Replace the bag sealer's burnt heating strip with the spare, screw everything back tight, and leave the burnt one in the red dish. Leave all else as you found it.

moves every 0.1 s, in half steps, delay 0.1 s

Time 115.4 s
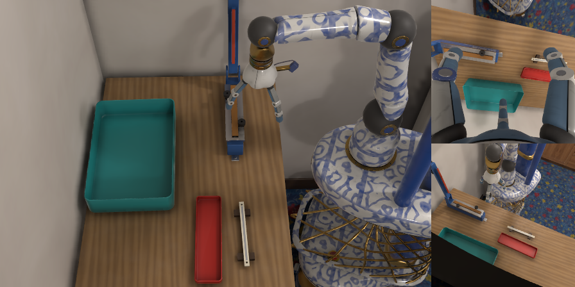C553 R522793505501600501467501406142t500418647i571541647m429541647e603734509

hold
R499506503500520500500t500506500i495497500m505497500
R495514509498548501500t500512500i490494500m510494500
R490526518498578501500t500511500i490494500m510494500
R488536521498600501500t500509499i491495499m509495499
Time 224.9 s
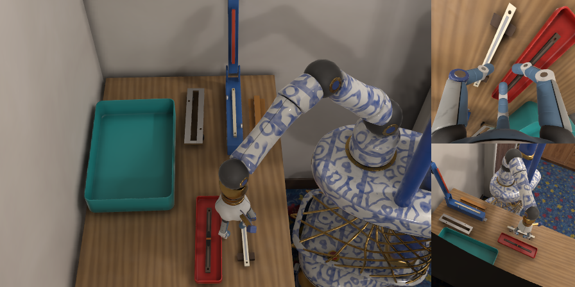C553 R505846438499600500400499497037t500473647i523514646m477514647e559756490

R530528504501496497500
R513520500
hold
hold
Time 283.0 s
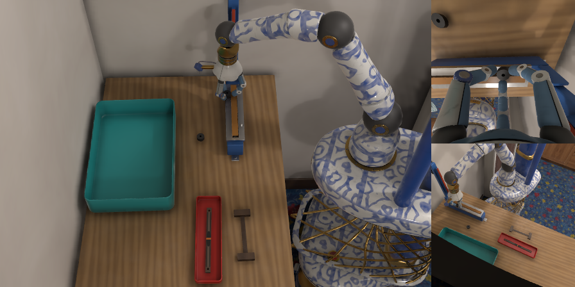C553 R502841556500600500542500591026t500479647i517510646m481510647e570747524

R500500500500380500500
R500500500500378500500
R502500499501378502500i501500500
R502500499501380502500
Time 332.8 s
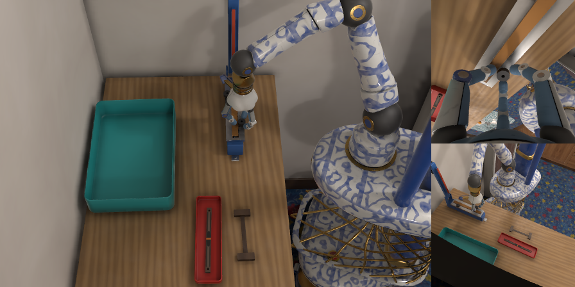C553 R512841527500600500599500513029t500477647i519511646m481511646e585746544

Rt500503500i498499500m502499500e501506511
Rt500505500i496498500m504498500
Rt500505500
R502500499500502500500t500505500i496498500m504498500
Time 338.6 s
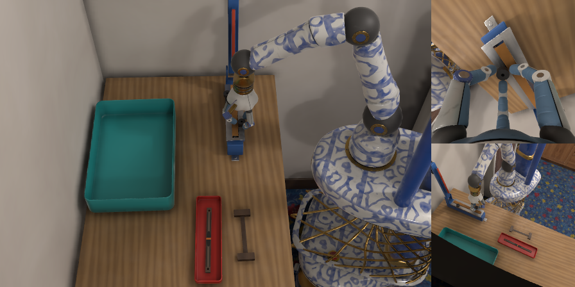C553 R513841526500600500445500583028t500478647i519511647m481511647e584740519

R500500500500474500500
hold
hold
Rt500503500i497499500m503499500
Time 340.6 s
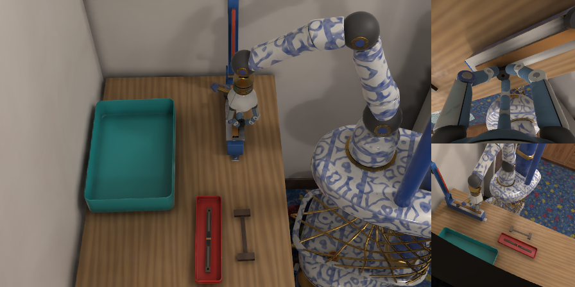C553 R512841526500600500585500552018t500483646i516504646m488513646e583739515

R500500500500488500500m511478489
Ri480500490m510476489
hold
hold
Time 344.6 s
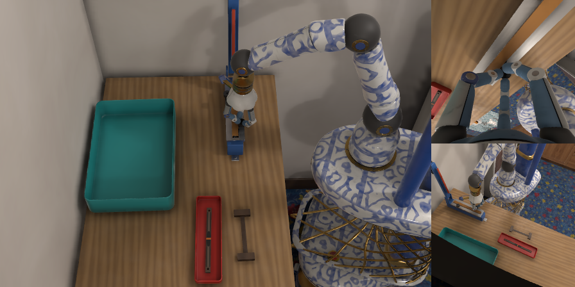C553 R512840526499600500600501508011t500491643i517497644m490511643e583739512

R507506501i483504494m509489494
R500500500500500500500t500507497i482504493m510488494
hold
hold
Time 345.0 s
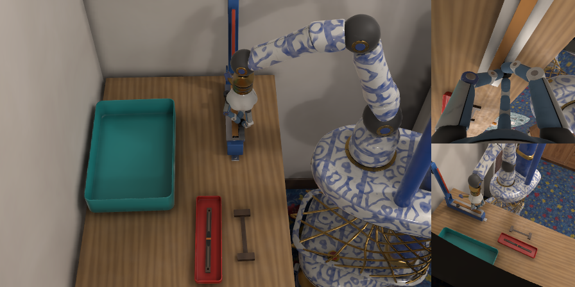C553 R512840526499600500600501495011t500492643i517495643m490512643e583739512

Rm510488493
hold
Ri485500493m511490493
R503502503t500502498i488502495m507492495
R507502506501498497500t500493501i496506500m499497500
R507502506501486497500t500487503i504511503m492501503
R504502505502472499500t500486504i507513504m491501503
R503504501500450500500t500489503i506515504m491502503
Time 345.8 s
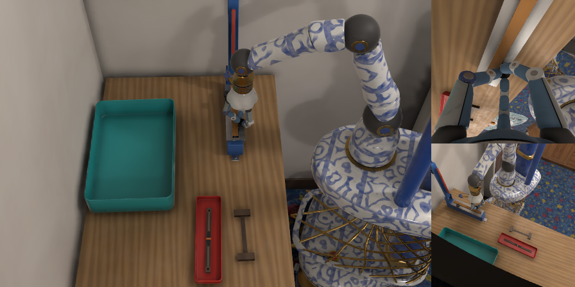C553 R512840526500600500600500499014t500486644i516496643m488510644e583739512

R500502500500430500500t500496501i502509502m495500501
R498502501500416500500i499505501m498500500
R498502501501414502500t500501500
R500502500501414502500i499500500m501500500
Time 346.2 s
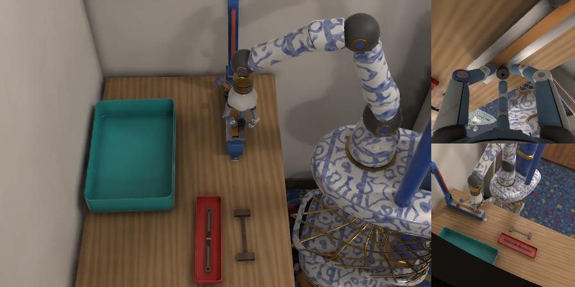C553 R513840527501600500590500543031t500476647i520511647m480511647e583740513

R500502500500420500500t500501500
R500502500500446500500
R500502500500478500500
hold
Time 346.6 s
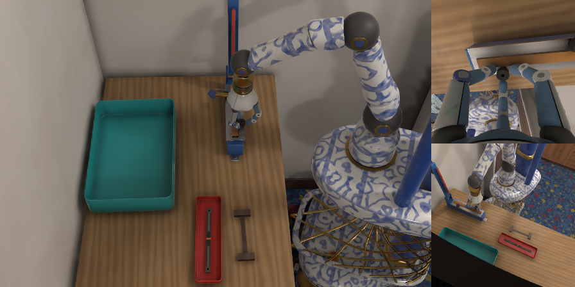C553 R512841527500600500556500583029t500477647i520512647m481511646e583740514

R500498500
Rt500502500i498498500m502499500
Rt500505500i495497500m504498500
Rt500505500m504498500
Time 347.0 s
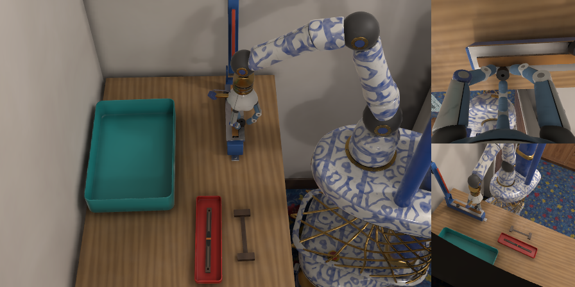C553 R513841527500600500554500584028t500478647i519511647m481511647e583740514

R499500498t500505500i495497500m504497500
Rt500500499i499500500m502499500
Rt500506497i492496496m507496496
R500502500500502500500t500511494i485491491m514492492
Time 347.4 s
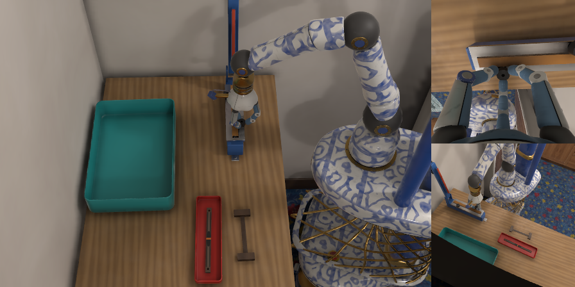C553 R512841526500600500554500584021t500481647i516509648m484510647e583740514

R500500500500518500500t500516492i480488487m519488488
R500498500500536500500t500514493i481489488m518489489
R500498500500546500500
R500498500500548500500i480492489m517487490
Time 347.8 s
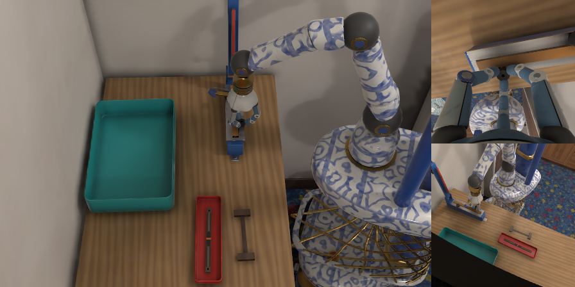C553 R513841526500600500567500574018t500484646i516506646m486511646e583740514

R500498500500548500500i478494489m515486490
R500498500500548500500
R501498502500538500500i477496489m513483490
R501498502500526500500m511481490
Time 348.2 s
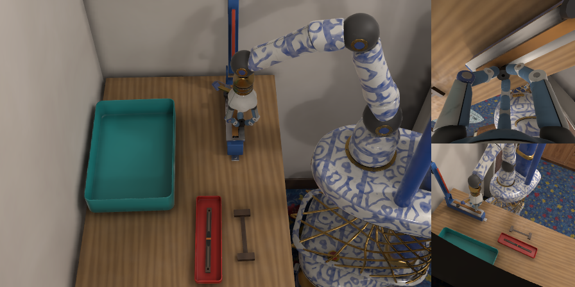C553 R513841526500600500588500547018t500483646i517505646m489513645e583740513

R500500500500498500500i476497488m510480490
hold
R500500500500496500500i476498488m509479490
hold
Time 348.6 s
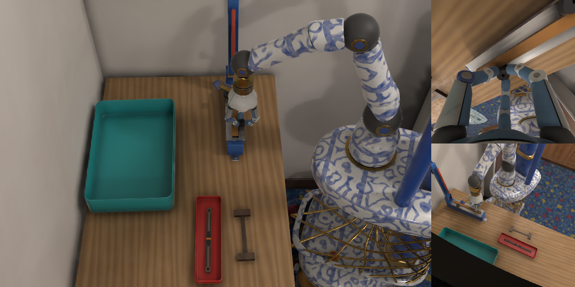C553 R513841526500600500589500546018t500483646i516505646m489513645e583740513

hold
Rt501513494i480494489m511482490
Rt500506498i490498497m504491497
Rt500499500i501500500m499500500
R500498500m499500500
R500494500t500499500i501501500m498500500
R500488500t500498500i501502500m498500500
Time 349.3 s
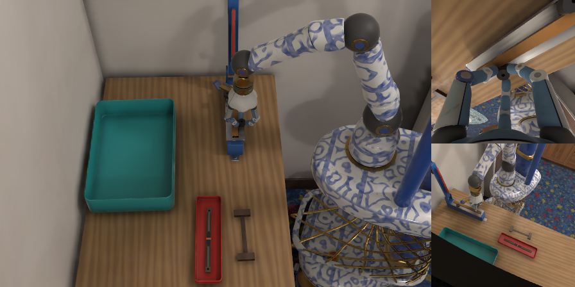C553 R513841526500600500589500546022t500481646i518506647m488514646e583739513

R500482500t500497500i502502500m497501500
R500476500500496500500t500490500i508506500m490503500
R500462500500478500500t500485500i512509500m485504500
R500446500500458500500t500482500i515511500m482506501
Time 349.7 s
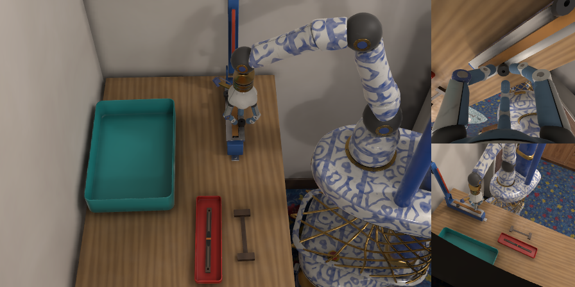C553 R513837526500600500588500548034t500474646i523510647m481515646e585739513

R500428500500440500500t500486500i513509500m485506501
R500416500500426500500i508506500m490504500
R501416502500422500500
R501426502500422500500
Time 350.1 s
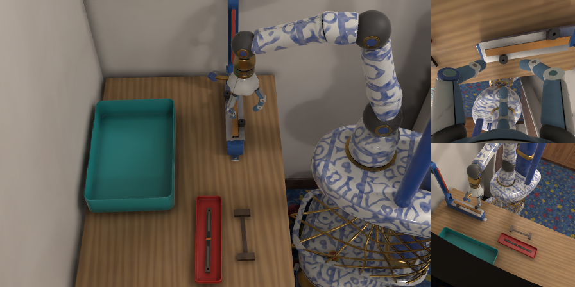C553 R513821526500600500557500582068t500458647i536520647m465521647e590737513

R500442500500430500500
R500458500502444499500
R500478500501468497500
R500492500499488498500
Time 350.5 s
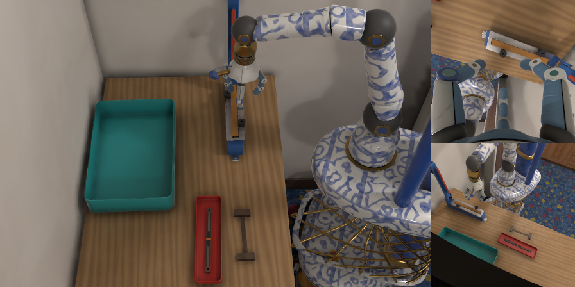C553 R513811526500600500519500598069t500457646i537521647m463522646e593736513

hold
hold
hold
hold
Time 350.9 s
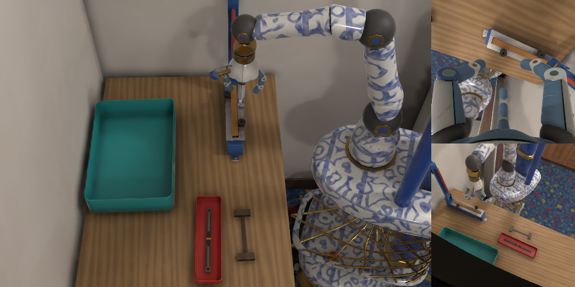C553 R513810526500600500513500599069t500457646i537521647m463522646e592737513

hold
hold
hold
hold
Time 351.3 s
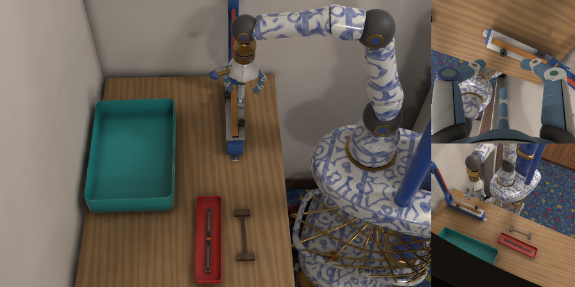C553 R513810526500600500513500599069t500457646i537521647m463522646e592737513

done
